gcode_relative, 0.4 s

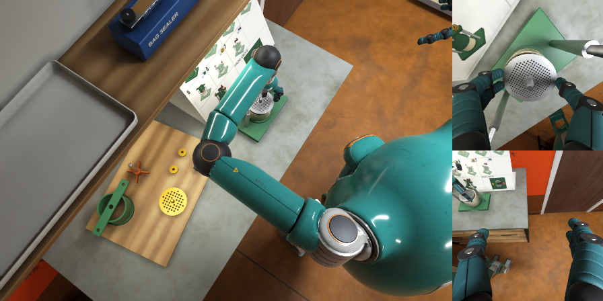R 320 -375 313, 66 25 -71, 35 -94 0, 126, tips 0 -75 146, 12 74 147, -12 74 147. L 489 76 90, -1 0 -100, -50 -87 0, 84, tips 0 55 146, 12 -46 147, -12 -47 146. Base. Camera 159 435 1048, 25 -17 -95, -58 -81 -1

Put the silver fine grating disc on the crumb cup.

T2 G91 G1 X2.7 Y1.3 Z-1.9 A0.5 B0.7 C0.0 S69.6
